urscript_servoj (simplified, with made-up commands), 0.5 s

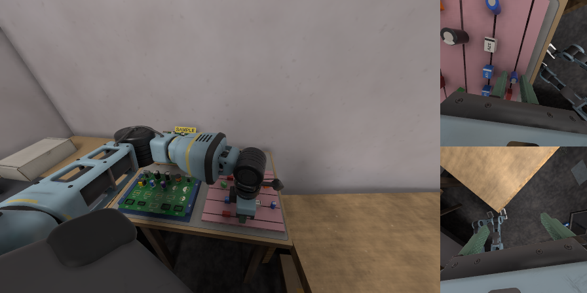R joints 132 80 -74 130 -69 110 -127, 341 -363 218, 0 0 -100, 0 -100 0, 110. L joints 108 34 -87 113 81 -90 12, 446 119 23, 0 0 -100, -91 -41 0, 27. Torso joints 386. Base. Head 32 36. Camera 196 46 472, 69 43 -59, 53 -85 0
right: servoj([2.2968, 1.4017, -1.2994, 2.2636, -1.2086, 1.9199, -2.2093])
right: rq_move(0)
left: servoj([1.8856, 0.5969, -1.5210, 1.9682, 1.4123, -1.5781, 0.2175])
left: rq_move(191)
set_torso([0.386])
set_base([0.000, 0.000, 0.0000])
set_head([0.5589, 0.6300])

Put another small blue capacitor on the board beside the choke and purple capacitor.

left: servoj([1.8847, 0.5966, -1.5210, 1.9677, 1.4113, -1.5777, 0.2173])
left: rq_move(238)
set_base([0.000, 0.000, 0.0002])
set_head([0.5569, 0.6303])
